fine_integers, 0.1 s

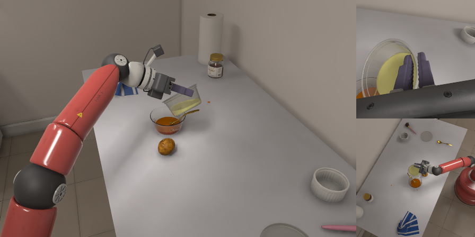R 633 360 947, 88 -9 -46, 9 -93 36, 10. Camera 348 -368 1409, 27 77 -58, 94 -33 0
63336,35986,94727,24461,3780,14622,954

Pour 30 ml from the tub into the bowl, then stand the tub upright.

62202,37266,94792,23575,4252,14633,670
